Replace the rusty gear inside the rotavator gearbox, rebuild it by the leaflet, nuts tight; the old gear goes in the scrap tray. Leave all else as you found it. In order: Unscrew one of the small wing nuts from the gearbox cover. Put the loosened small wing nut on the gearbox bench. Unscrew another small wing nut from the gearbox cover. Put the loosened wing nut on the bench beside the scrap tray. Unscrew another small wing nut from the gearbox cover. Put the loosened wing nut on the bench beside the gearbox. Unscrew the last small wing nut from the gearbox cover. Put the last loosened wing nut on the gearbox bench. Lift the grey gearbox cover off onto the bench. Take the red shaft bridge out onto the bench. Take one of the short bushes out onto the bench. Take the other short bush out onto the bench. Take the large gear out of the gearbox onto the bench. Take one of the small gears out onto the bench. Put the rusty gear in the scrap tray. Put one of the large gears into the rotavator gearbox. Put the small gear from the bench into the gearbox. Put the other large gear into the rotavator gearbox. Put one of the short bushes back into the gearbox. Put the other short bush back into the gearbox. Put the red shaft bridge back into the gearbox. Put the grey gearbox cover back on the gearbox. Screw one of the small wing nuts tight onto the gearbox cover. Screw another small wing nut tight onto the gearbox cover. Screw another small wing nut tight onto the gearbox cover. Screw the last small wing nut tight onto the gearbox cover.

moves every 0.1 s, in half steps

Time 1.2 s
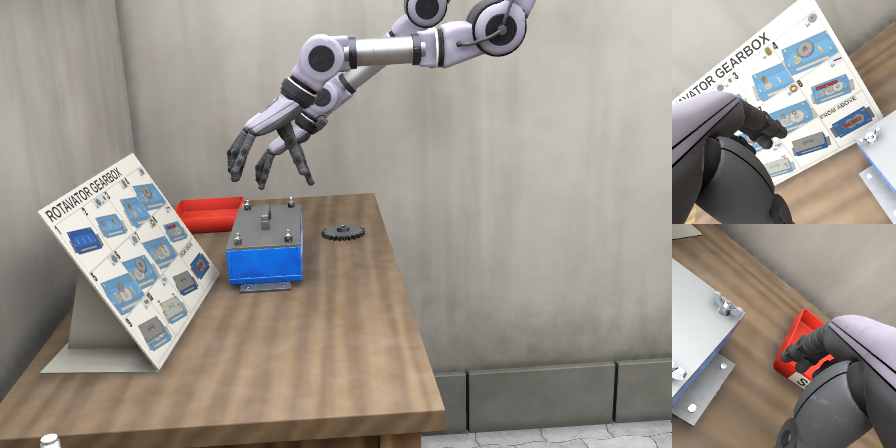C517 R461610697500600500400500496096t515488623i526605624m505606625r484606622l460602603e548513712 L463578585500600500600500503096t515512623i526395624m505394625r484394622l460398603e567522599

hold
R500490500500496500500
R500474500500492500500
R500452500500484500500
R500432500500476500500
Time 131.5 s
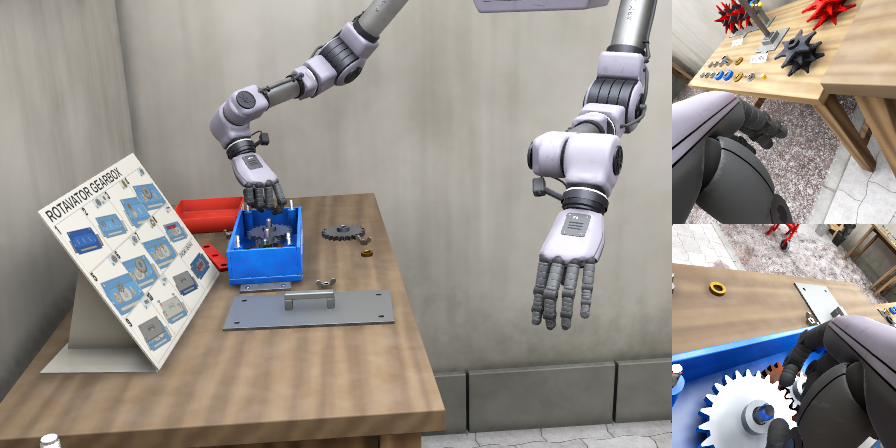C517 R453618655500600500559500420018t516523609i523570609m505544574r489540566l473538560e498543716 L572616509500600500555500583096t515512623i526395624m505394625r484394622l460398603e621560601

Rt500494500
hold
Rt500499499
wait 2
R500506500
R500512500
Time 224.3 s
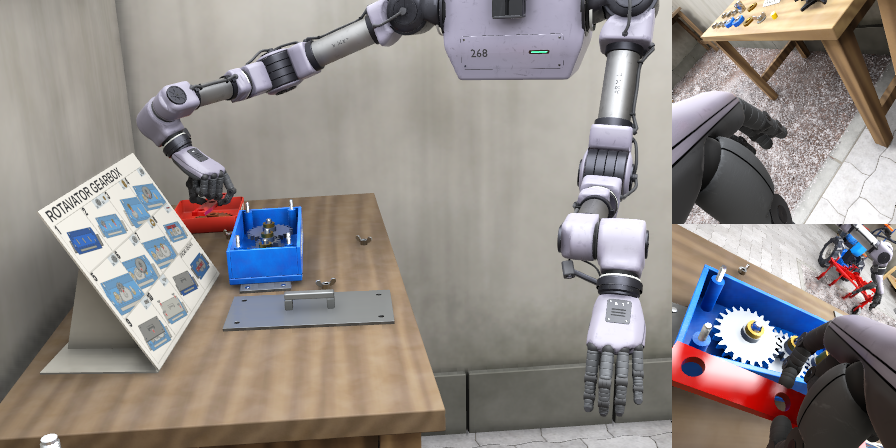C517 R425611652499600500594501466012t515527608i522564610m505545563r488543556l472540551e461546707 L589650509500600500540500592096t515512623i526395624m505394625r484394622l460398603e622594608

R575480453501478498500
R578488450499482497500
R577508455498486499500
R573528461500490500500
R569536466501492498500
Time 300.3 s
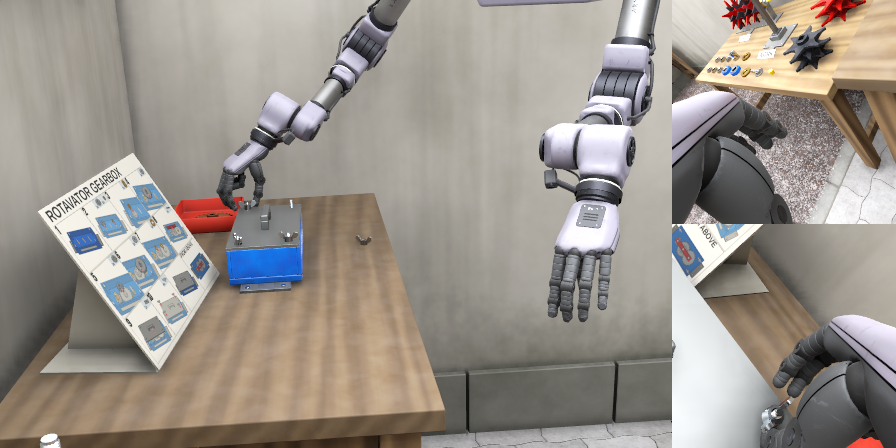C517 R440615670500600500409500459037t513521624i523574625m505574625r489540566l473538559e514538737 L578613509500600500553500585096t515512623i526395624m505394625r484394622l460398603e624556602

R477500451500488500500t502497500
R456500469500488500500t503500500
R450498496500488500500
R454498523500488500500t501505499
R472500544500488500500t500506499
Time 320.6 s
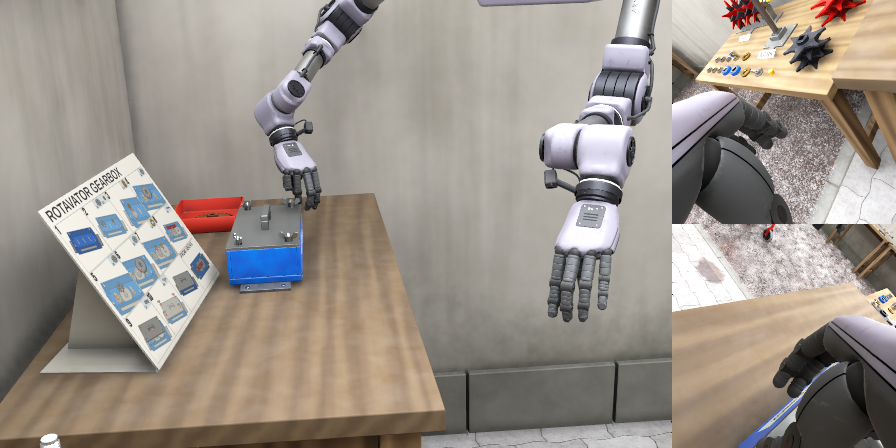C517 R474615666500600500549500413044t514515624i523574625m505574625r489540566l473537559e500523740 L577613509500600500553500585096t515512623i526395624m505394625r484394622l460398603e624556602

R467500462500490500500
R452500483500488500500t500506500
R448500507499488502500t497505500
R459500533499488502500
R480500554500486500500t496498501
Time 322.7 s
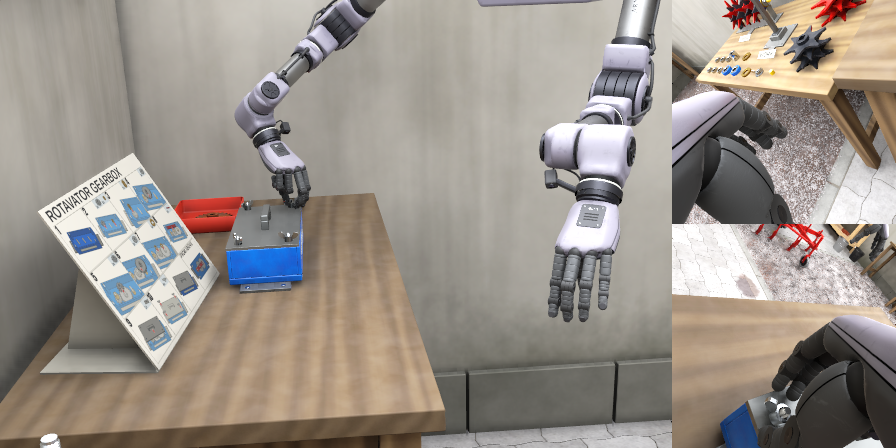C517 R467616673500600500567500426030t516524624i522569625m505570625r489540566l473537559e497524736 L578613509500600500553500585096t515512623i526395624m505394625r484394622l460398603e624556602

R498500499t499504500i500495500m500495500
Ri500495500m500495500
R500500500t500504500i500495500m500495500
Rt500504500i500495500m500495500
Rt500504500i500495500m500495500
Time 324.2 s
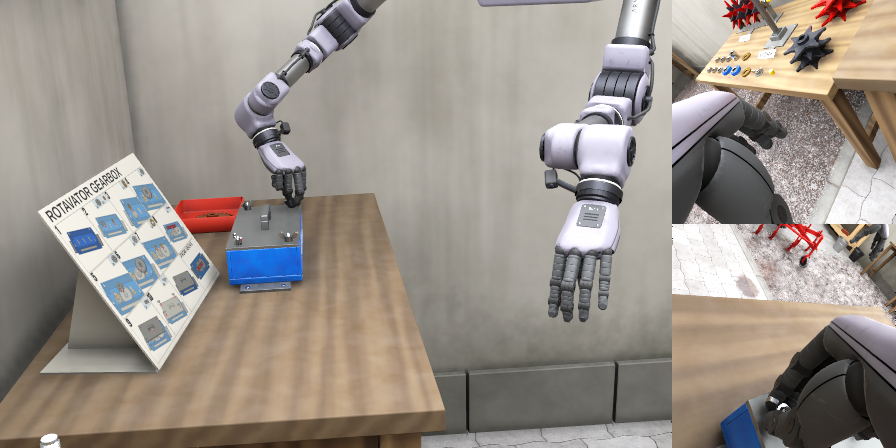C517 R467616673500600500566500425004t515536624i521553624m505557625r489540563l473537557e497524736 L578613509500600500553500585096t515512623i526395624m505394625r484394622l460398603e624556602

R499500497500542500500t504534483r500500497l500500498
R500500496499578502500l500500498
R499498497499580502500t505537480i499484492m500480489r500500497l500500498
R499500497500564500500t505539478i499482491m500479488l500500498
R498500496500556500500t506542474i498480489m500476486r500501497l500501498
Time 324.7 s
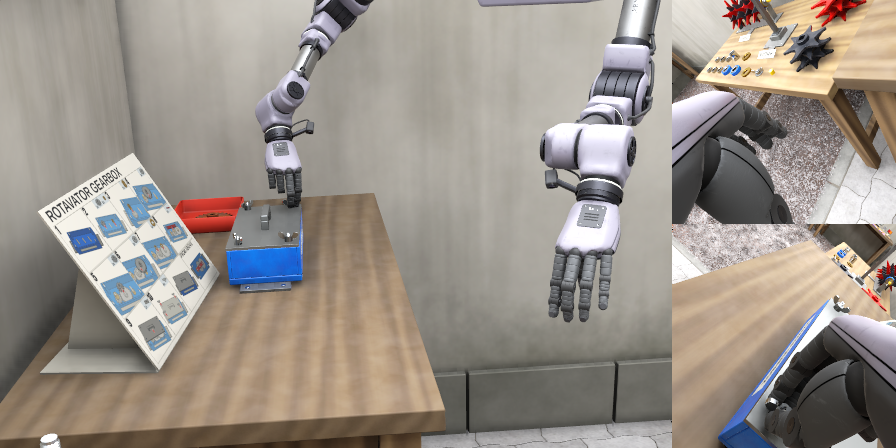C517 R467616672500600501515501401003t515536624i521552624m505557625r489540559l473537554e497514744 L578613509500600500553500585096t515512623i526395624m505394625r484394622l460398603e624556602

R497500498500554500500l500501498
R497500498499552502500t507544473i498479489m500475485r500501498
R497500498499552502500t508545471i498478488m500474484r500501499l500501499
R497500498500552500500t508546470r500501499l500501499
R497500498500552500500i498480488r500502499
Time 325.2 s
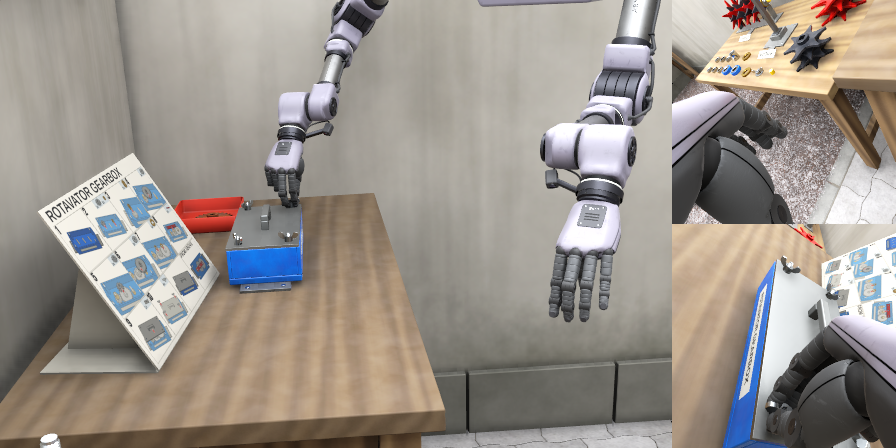C517 R467616672500600500473500404003t513536623i521550624m505558625r488542556l473539552e508518750 L578613509500600500553500585096t515512623i526395624m505394625r484394622l460398603e624556602

R495500497499554502500
R493500500501554503500t508544471i499483490m500472483l500501499
R493500500502554501500
R493500500502554501500t509545470i499485491m500472482
R492500502500558500500
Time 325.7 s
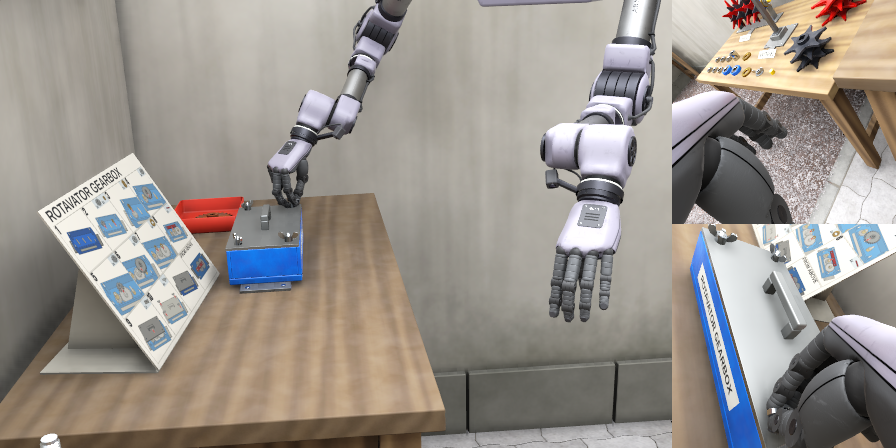C517 R467616671500600500428500431001t512536623i520547622m505559626r488543556l472540551e522529750 L578613509500600500553500585096t515512623i526395624m505394625r484394622l460398603e624556602

R492500502500566500500
R492500502502568501500i499488494m500470481
R490500501503568499500
R491500503501568498500t515546470i499492496
R492500505503564499500
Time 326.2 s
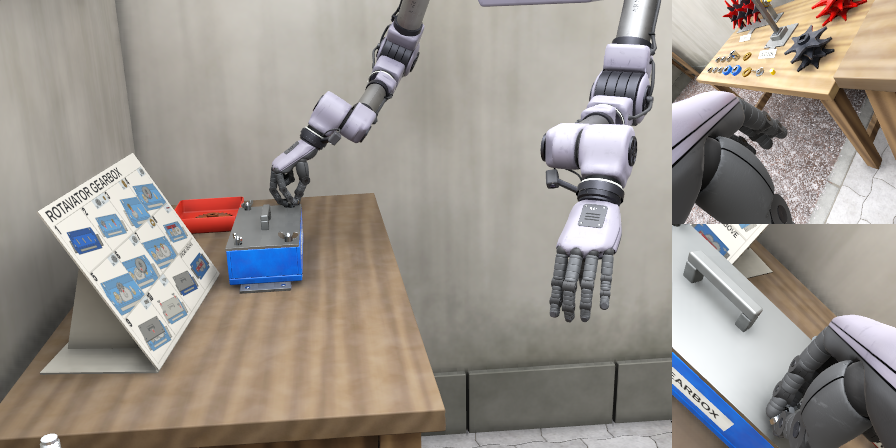C517 R466615670500600499401499484000t508536623i520542620m505560626r488543556l472540551e534543742 L578613508500600500553500585096t515512623i526395624m505394625r484394622l460398603e624556602

R494500506503542499500t517547469i500496497m500471482
hold
R495500508t519547469i500498499
hold
Rt517540479i500499500m500477487
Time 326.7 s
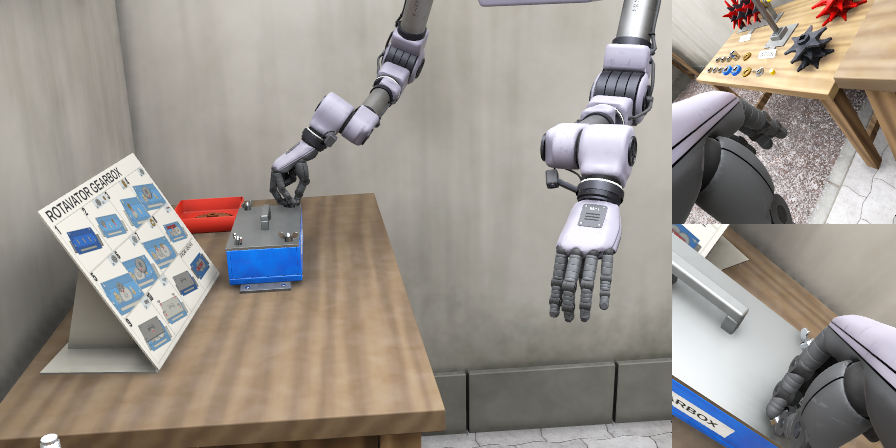C517 R466615670499600499400499495000t507536623i520542620m505560626r488543556l472540551e536547738 L578613508500600500553500585096t515512623i526395624m505394625r484394622l460398603e624556602

Rt506514496m500491497
Rt499500500i500500499m500499500
Rt500500499i500501499m500501500
Rt500501499
Rt501501499i500502501m500502500
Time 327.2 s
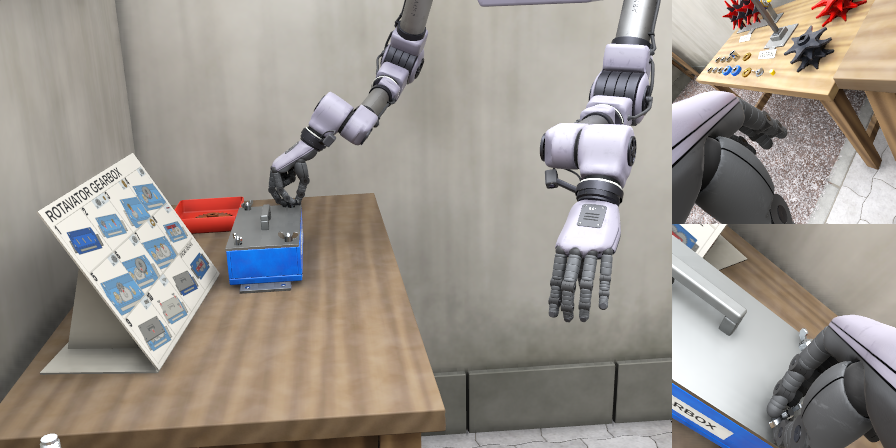C517 R465615670499600499400499496005t506532623i520543619m505561626r488543556l472540551e536547738 L578613508500600500553500585096t515512623i526395624m505394625r484394622l460398603e624556602

Rt501500499i500503501m500503500
Rt504496500i501511503m500507499r500499503l500499502
Rt507493501i502520505m500510499r500498506l500499504
Rt510489501i502527505m500513498r500497507l500499504
Rt506492501i503527503m500509499r500498506l500499505
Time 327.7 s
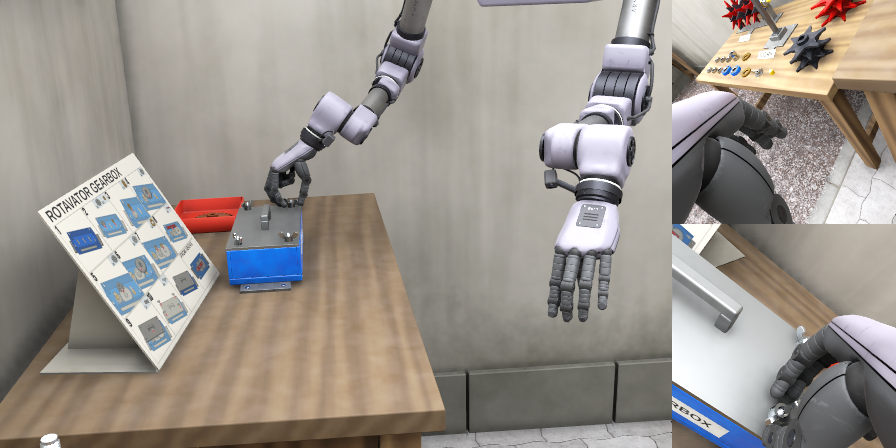C517 R465615671500600500400500496027t513525624i522562624m505572625r489541561l473539554e536547738 L577613509500600500553500585096t515512623i526395624m505394625r484394622l460398603e624556602

Rt502497501i501512501m500501500r500499504l500499504
Ri500502501m500496501r500500503l500499504
Ri500496500
Rt500501500i500497500
Rm500499500
hold
R500498500t500499500i500501500m500501500
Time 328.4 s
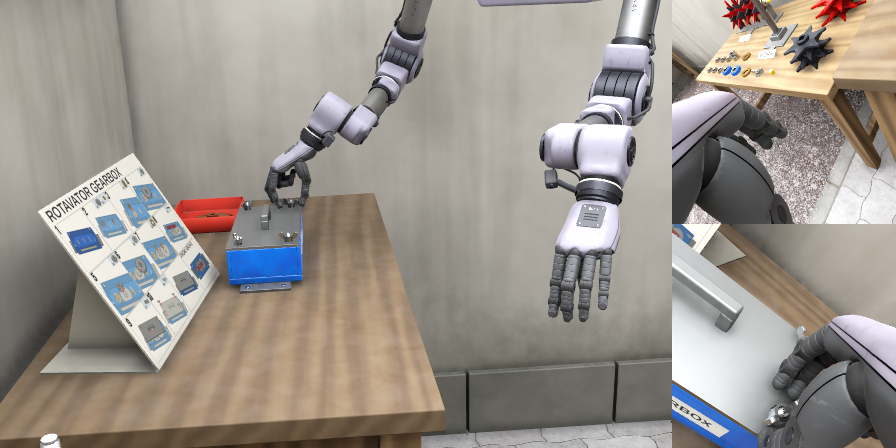C517 R465615671500600500400500496034t515522625i523572625m505572625r489540566l473538559e536547738 L578613509500600500553500585096t515512623i526395624m505394625r484394622l460398603e624556602

R501482498
R507466497t500498500i500502500
R520452494t500498500i500502500m500502500
R534448491m500501500
R539446487t500496500i500503500m500504500
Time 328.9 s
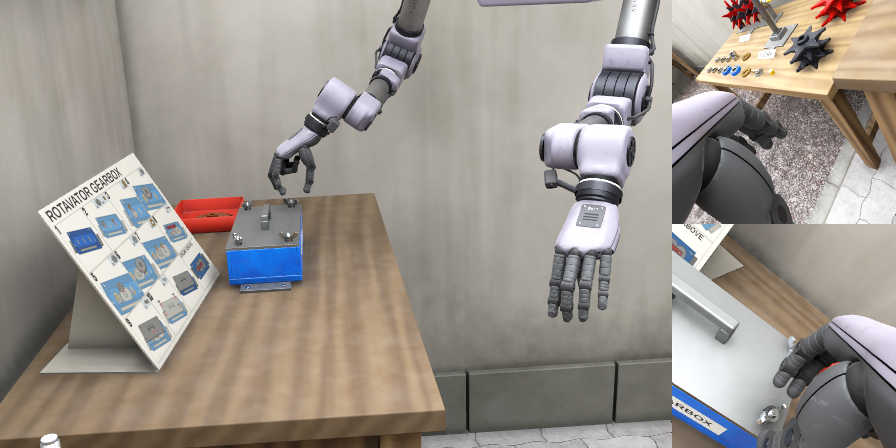C517 R468608670500600500400500496038t515520625i523574625m505574626r489540566l473538559e536544741 L577613509500600500553500585096t515512623i526395624m505394625r484394622l460398603e624556602

R538448486t500499500i500501500m500501500
R535450487t500496500i500504500m500504500
R536450488t500496500i500504500m500504500
R539448487
R540448486
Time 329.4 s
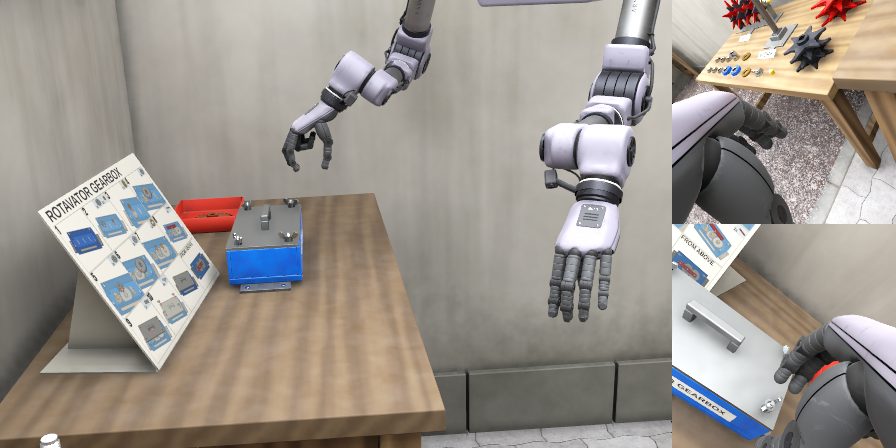C517 R479592667500600500400500496049t515515625i523579625m505579626r489540566l473538559e542545741 L577613509500600500553500585096t515512623i526395624m505394625r484394622l460398603e624556602

R531458489
R520474494
R508486498
hold
hold
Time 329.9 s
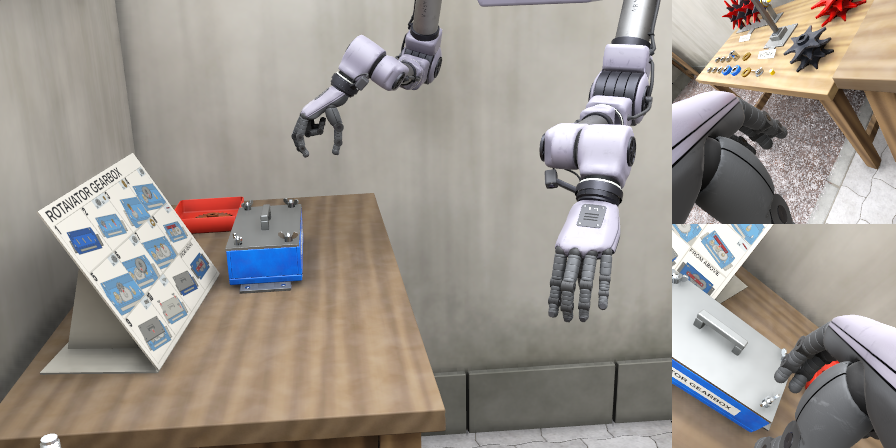C517 R484585665500600500400500496050t515514625i523579625m505580626r489540566l473538559e547548738 L578613509500600500553500585096t515512623i526395624m505394625r484394622l460398603e624556602

R500500500
hold
hold
hold
hold
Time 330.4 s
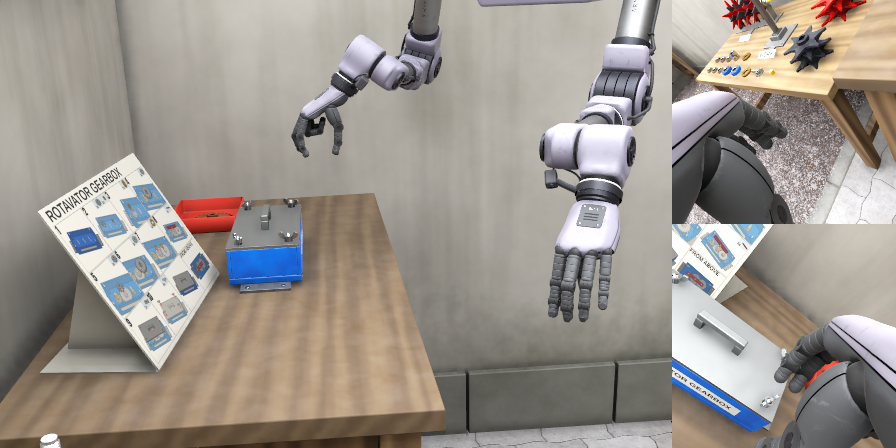C517 R484585665500600500400500496050t515514625i523579625m505580626r489540566l473538559e547548738 L578613509500600500553500585096t515512623i526395624m505394625r484394622l460398603e624556602

hold
hold
hold
hold
hold
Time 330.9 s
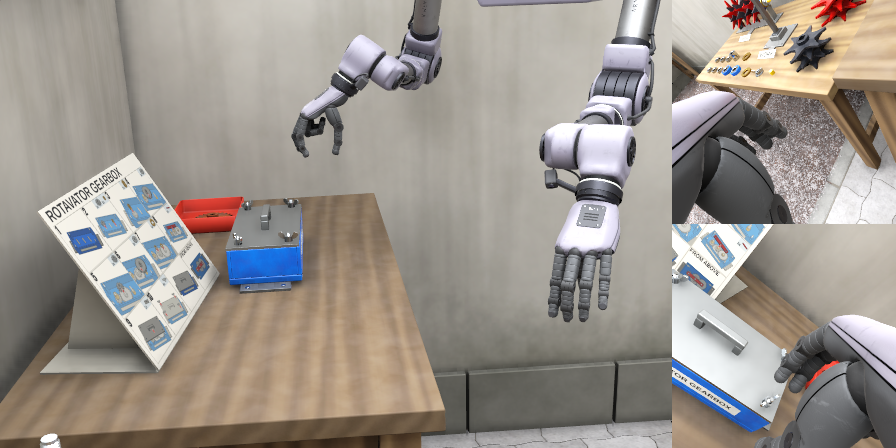C517 R484585665500600500400500496050t515514625i523579625m505580626r489540566l473538559e547548738 L578613509500600500553500585096t515512623i526395624m505394625r484394622l460398603e624556602

done
